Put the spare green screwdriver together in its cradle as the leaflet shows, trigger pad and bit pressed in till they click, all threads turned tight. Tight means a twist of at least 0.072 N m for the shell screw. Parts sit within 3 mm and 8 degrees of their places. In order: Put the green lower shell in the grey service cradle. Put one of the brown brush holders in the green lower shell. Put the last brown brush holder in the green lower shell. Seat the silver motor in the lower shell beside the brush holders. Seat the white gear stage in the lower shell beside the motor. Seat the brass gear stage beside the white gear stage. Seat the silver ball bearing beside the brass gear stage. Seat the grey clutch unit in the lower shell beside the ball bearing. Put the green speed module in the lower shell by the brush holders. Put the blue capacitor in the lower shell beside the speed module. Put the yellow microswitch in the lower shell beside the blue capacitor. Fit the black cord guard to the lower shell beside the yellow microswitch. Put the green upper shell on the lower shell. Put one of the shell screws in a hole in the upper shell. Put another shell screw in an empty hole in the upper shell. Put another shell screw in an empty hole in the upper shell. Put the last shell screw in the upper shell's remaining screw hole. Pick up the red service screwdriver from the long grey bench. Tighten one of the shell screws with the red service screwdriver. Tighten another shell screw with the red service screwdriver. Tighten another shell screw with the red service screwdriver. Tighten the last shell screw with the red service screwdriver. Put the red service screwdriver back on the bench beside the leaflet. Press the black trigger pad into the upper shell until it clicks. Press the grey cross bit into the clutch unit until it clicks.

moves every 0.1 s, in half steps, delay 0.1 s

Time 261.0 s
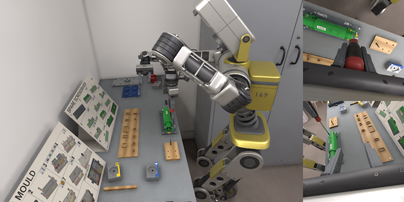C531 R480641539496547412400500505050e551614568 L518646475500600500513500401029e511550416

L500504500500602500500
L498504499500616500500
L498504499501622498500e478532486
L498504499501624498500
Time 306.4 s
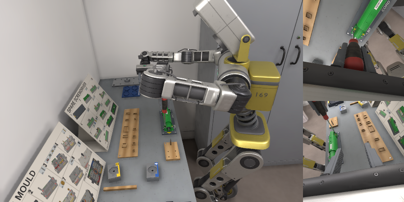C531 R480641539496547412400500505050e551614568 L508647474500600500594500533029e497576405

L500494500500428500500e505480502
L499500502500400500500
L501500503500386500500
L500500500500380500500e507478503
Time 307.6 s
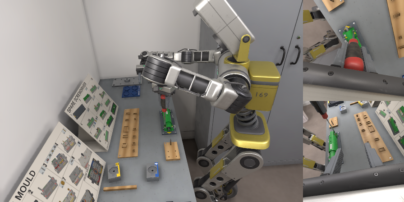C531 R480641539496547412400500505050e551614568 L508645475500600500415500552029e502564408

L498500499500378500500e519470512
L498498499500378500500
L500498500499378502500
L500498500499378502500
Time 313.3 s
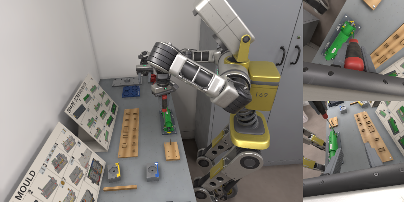C531 R480641539496547412400500505050e551614568 L508645475500600500416500446029e507555412

L501500498500378500500
L499500497500380500500e532464527
L500500500500392500500
L500500500500408500500e522480519
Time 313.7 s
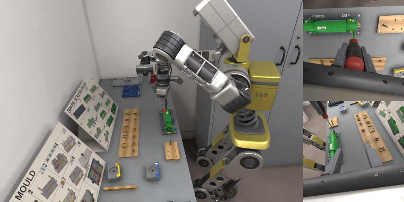C531 R480641539496547412400500505050e551614568 L508645474500600500489500401029e513547416

L501508498500446500500e503500508
L501514498500486500500e488512501
L500512500500534500500e480520491
L499506502500574500500
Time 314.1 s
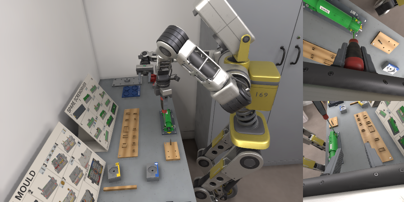C531 R480641539496547412400500505050e551614568 L508647474500600500531500405029e515546419

L499506502500602500500
L499506502501616498500
L500504500501622498500
L500504500501624498500
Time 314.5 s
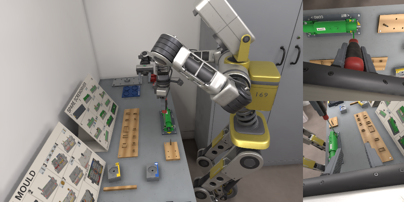C531 R480641539496547412400500505050e551614568 L508647475500600500466500406029e509552415

L500506500501624498500e479532484
L500506500500624500500
L500504500500624500500
L500504500501624498500
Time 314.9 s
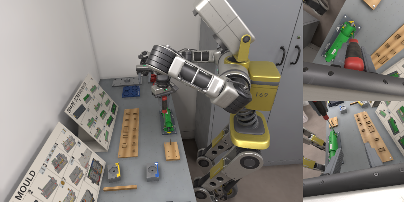C531 R480641539496547412400500505050e551614568 L508647475500600500405500468029e505559411

L500506500501624498500e484530486
L502506501500624500500
L502506501500624500500
L501506498501624498500
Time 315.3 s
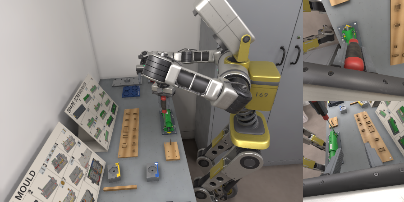C531 R480641539496547412400500505050e551614568 L508647475500600500416500554029e502565409

L501506498501624498500e490524489
L501506498501624498500
L500506500500624500500
L501506498501624498500e492522492
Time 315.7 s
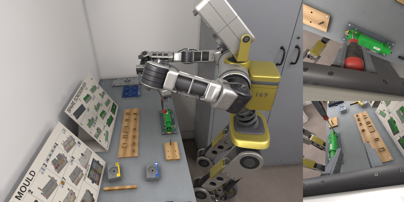C531 R480641539496547412400500505050e551614568 L508647475500600500490500599029e499570407

L499506497501624498500
L501504498501622498500
L500506500500612500500
L500506500500596500500e496512494
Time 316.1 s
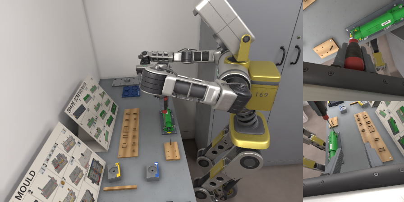C531 R480641539496547412400500505050e551614568 L508647474500600500571500571029e498574405

L500506500501558498500
L500504500501522498500
hold
L500506500500502500500
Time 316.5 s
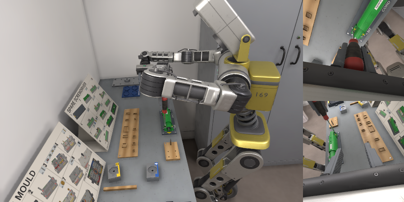C531 R480641539496547412400500505050e551614568 L508647474500600500594500533029e498576405

hold
L500504500
L501496498
L501488498500496500500
L500488500500464500500
L499494502500426500500
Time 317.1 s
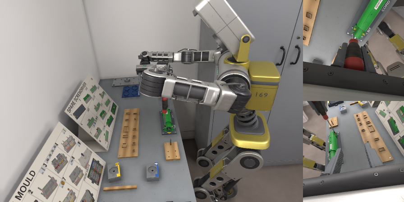C531 R480641539496547412400500505050e551614568 L508646474500600500594500534029e498575405

L499498502500400500500e505482504
L501500503500386500500
L502500501500380500500
L500500500500378500500e509476504
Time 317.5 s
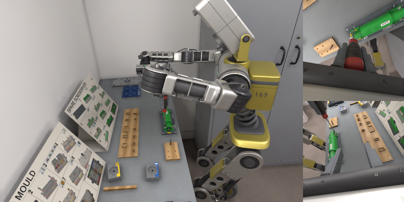C531 R480641539496547412400500505050e551614568 L508645474500600500562500579029e499572405

L498498499500378500500
L499498502500378500500
L499500502500380500500e509476508
L497500501500380500500
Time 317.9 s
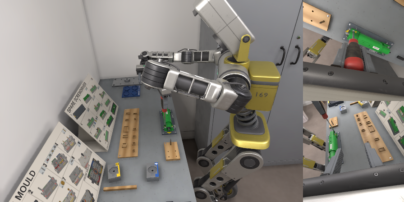C531 R480641539496547412400500505050e551614568 L508645475500600500466500594029e500568407

L497500501500378500500
L500500500500378500500e515472511
L500500500499378502500
L500498500499378502500
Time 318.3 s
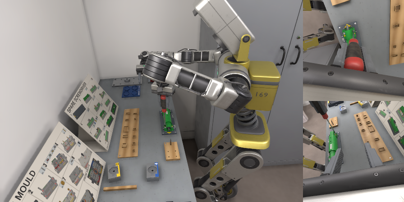C531 R480641539496547412400500505050e551614568 L508646475501600500410501543029e503562409

L498498499500378500500e519468512
L499500497500378500500
L499500497500378500500
L501500498500380500500e526466520
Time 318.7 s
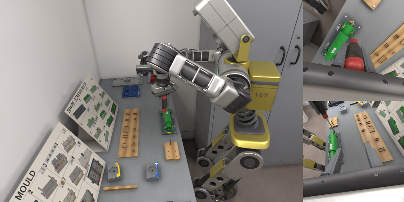C531 R480641539496547412400500505050e551614568 L507645475500600500416500446029e507555411

L500498500500380500500
L500498500500382500500
L501500498500390500500
L501502498498408499500
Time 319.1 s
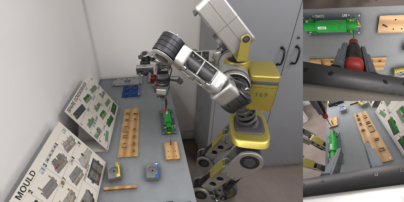C531 R480641539496547412400500505050e551614568 L507645474500600500489500401029e512548416

L500508500498446499500
L500514500500486500500
L500512500500528500500
L500506500500564500500
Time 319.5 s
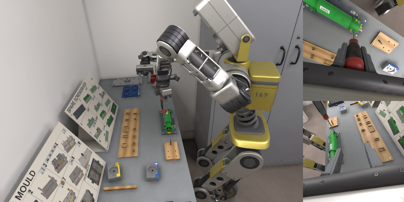C531 R480641539496547412400500505050e551614568 L508647474500600500531500405029e515546419

L500504500500594500500
L500504500500614500500
L500504500501622498500e473534477
L500504500501624498500
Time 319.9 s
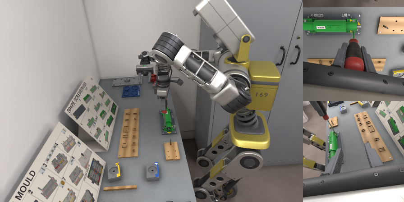C531 R480641539496547412400500505050e551614568 L508647475500600500470500405029e510551416

L500504500500624500500
L500504500500624500500
L500504500501624498500e479532484
L500504500501624498500
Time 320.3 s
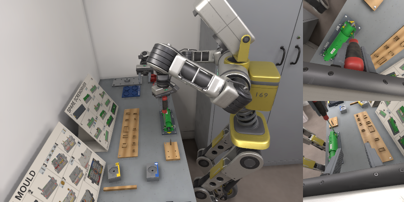C531 R480641539496547412400500505050e551614568 L508647475500600500407500464029e505558411

L500504500500624500500
L500504500500624500500
L500504500501624498500e487528490
L500504500501622498500
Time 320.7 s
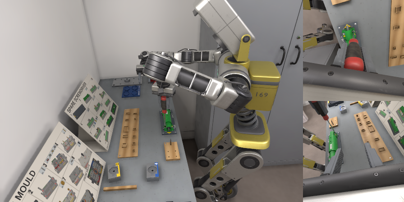C531 R480641539496547412400500505050e551614568 L508647475500600500414500550029e502564409

L501504498500622500500
L501504498500624500500e491524492
L501504498501624498500
L501504498501624498500
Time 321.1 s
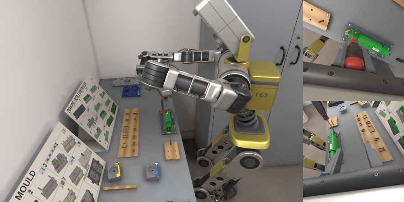C531 R480641539496547412400500505050e551614568 L508647475500600500485500599029e500569407

L501504498501624498500e492522492
L501504498500622500500
L501504498500608500500
L498504499501586498500
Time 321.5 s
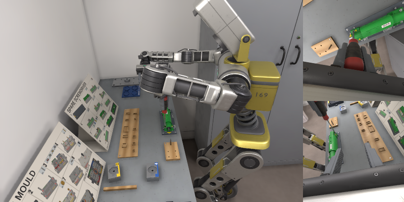C531 R480641539496547412400500505050e551614568 L508647474500600500567500575029e498573406

L498504499501552498500
L500504500500522500500
hold
L500504500500506500500
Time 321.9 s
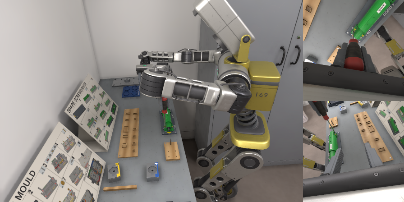C531 R480641539496547412400500505050e551614568 L508647474500600500590500544029e498575405

hold
hold
L501506498500498500500e502494501
L501504498500492500500
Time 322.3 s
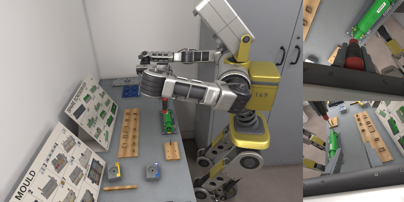C531 R480641539496547412400500505050e551614568 L508647474500600500590500544029e498575405

L502496501
L500486500500498500500
L500470500
L500460500
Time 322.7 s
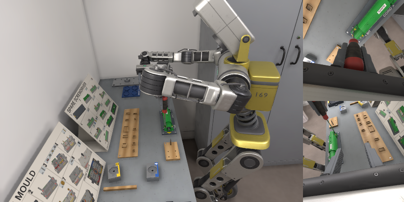C531 R480641539496547412400500505050e551614568 L508646474500600500588500547029e498574405

L499458502500498500500
R501500498498500499496 L493460506500490500500
R505500485491500500500 L475476526500466500500
R510500467484500502500 L457492549500440500500
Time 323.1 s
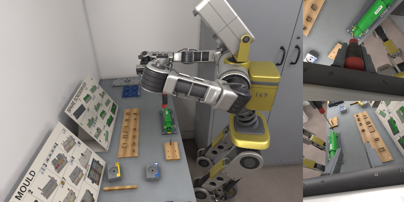C531 R480641539496546412400500505048e551614568 L507638475500600500587500550029e499570404

R517502451473500501500 L443500565500422500500e502496564
R523500433464500502500 L439502569500414500500e504498570
R526498426460500502500 L441502566500416500500e507504569
R526496431462500503500 L446502559500424500500e509508565
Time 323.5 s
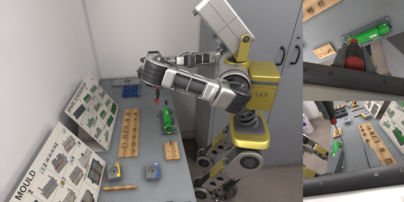C531 R483641528496529405400500505046e557622569 L497637487501600500550500587029e500570416

R520498443469500502500 L458502545502442501500
R513498460478500501500 L473500532502460501500
R508498477487500499500 L485500515501480503500
R503498493496500500500
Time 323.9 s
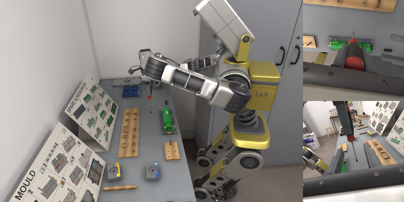C531 R487640516495507400400500505046e562632567 L488637497501600500507500600029e501571427

L500500500500500500500
hold
hold
R499502487
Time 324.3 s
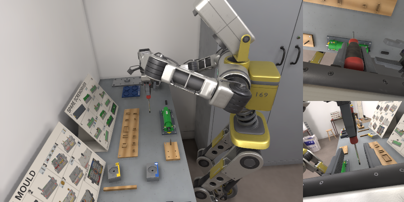C531 R488640515495505400400500505046e562632567 L487637498501600500504500600029e502572428

R498502469
R499504454
R497502446
R497502442
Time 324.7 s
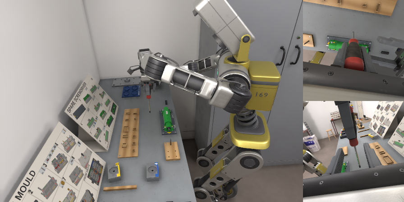C531 R487640510495505400400500505046e562634566 L487637498501600500504500600029e502572428

R498504445
R499504452500498500500
R499502462
R498500479
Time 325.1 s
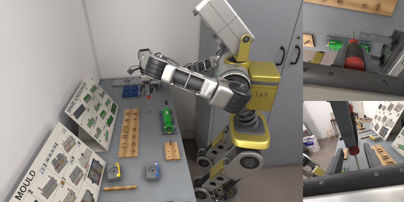C531 R487641498496505400400500504046e561637563 L487637498501600500504500600029e502572428

hold
hold
R500500500500500500472
hold
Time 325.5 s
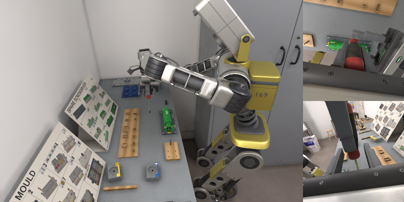C531 R487641495496505400400500504046e560637562 L487637498501600500504500600029e502572428

hold
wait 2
R499500502500502500492
hold
hold
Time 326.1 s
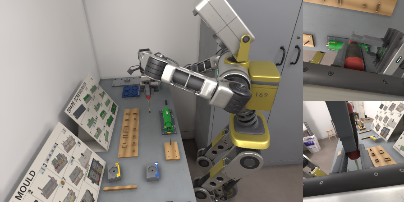C531 R487641495496505400400500504026e560637562 L487637498501600500505500600029e502572428

R500500500500500500500 L500500500500500500521
hold
hold
hold
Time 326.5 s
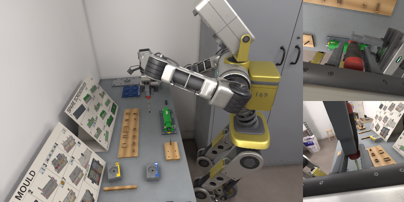C531 R487641495496505400400500504026e560637562 L487637498501600500505500600050e502572428

L500498500
L500486500
L500470500
L500452500
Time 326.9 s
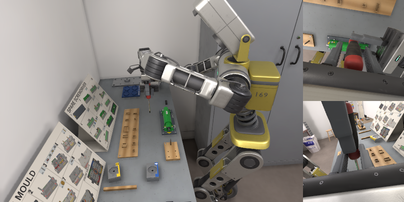C531 R487641495496505400400500504026e560637562 L487635498501600500505500600050e502571428

L500442500
L500436500
L500438500
L500448500
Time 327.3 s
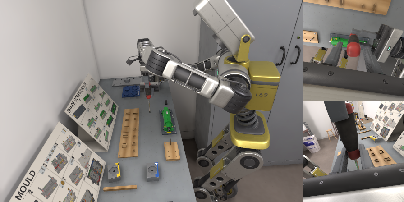C531 R487641495496505400400500504026e560637562 L487623498501600500505500600050e504567428

L500462500
L500480500
hold
L500500500
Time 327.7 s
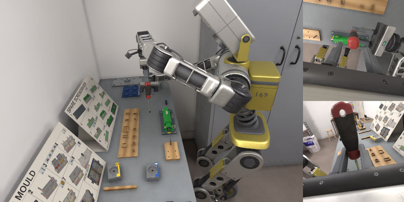C531 R487641495496505400400500504026e560637562 L487616498501600500505500600050e505564428

hold
R501500503502500501500 L502502501
R500504515513496510500 L509518500500498500500
R498508530525492522500 L519536497
R495510541534488532500 L531560494500496500500e492508488
R496514549540486537500 L542576494500496500500e491510490
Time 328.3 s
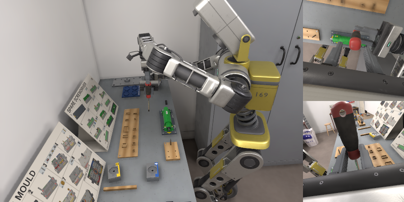C531 R487642497497511401400494502026e559634563 L488618498501600500504500600050e504564427

R495516552543484541500 L549586493500496500500
R493514556543482541500e489454519 L550592491500494500500
R491506555540480537500 L552596490498494499500
R492508558539478535500 L550592491
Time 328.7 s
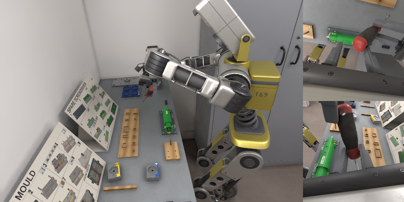C531 R486647509501545411408465482026e557626567 L498636497500600501500499600050e502567425

R495520557542474534500 L537566496498498499500
R495520557545472533500 L526546496500498500500
R494520559544470530500 L514524497500498500500
R496520559543466527500
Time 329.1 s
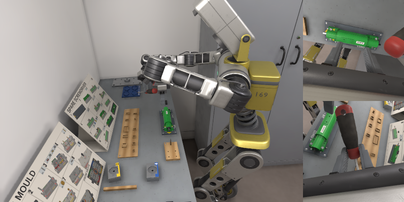C531 R484649521501570429425454453025e555618569 L507652495500600500498500600050e501573427

R496518559542462523500
R496516559544460519500
R494514559543460517500
R493514560541458516500e491472500
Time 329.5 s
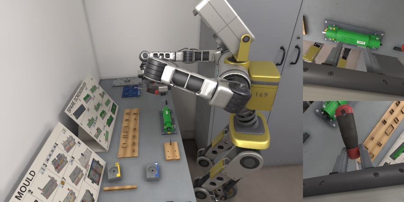C531 R483653534503589455450463422025e553613569 L507653495500600500497500600050e501573428

R493512560542458514500e495472502
R493510560543458512500
R495508552537464510500
R496506540528470506500
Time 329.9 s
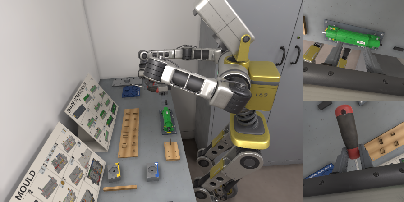C531 R482656547502599486481487403025e551607569 L507653495500600500498500600050e501573428

R497502523516484503500
R499502508505494502500
R500500500
hold
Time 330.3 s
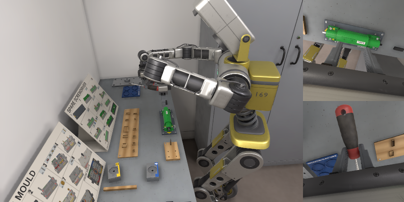C531 R481657553500600501495501400025e551606569 L507653495500600500497500600050e501573428

hold
hold
R500500500 B500500502
B500500508
B500500517
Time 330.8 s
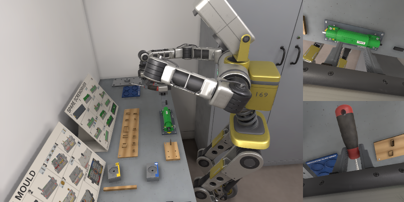C531 R481657553500600500495500400025e551606570 L507653495500600500497500600050e501573428

B500500526
R499500497 B500500534
B500500542
L499500497 B500500550
